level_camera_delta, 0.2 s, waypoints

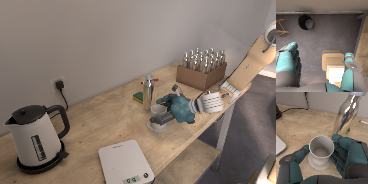R 98 539 761, -69 53 49, 55 -6 84, 72, tips 0 -53 180, 43 45 184, 14 45 184, -14 45 184, -43 45 184. L 454 563 -14, 0 100 0, -70 0 71, 156, tips 0 97 180, 43 -93 183, 14 -93 183, -14 -93 183, -43 -93 183. Camera 1513, -1 48 88, 100 2 0

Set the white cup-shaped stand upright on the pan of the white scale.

R500500500501499500484t500515498i500494499m500493499r500493499l500494499 L500500500500500500500
